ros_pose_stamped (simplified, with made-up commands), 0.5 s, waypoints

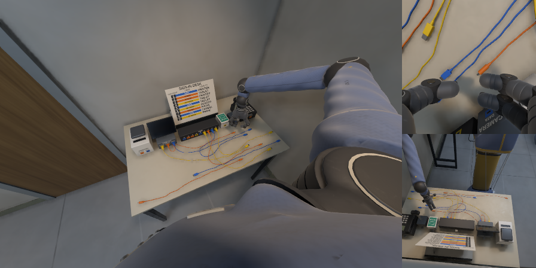R 671 -592 111, -8 -10 -99, 75 65 -12, 26, tips 0 -25 159, 15 23 160, -15 24 160. Base. Camera 126 -39 937, 56 -23 -79, -38 -92 0
pose: {position: {x: 0.6713, y: -0.5920, z: 0.1108}, orientation: {x: -0.414, y: -0.908, z: 0.061, w: 0.016}}
gripper: {position: 0.0263}
thumb: {thumb_x: 0.0000, thumb_y: -0.0253, thumb_z: 0.1587}
index: {index_x: 0.0152, index_y: 0.0235, index_z: 0.1604}
middle: {middle_x: -0.0152, middle_y: 0.0235, middle_z: 0.1600}
base: {forward: 0.0000, left: 0.0000, turn_left: 0.000}

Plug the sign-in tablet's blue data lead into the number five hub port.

pose: {position: {x: 0.6675, y: -0.7216, z: 0.0642}, orientation: {x: -0.635, y: -0.769, z: 0.067, w: 0.031}}
gripper: {position: 0.0261}
thumb: {thumb_x: 0.0000, thumb_y: -0.0253, thumb_z: 0.1586}
index: {index_x: 0.0152, index_y: 0.0236, index_z: 0.1603}
middle: {middle_x: -0.0152, middle_y: 0.0236, middle_z: 0.1599}
base: {forward: 0.0000, left: -0.0001, turn_left: 0.000}
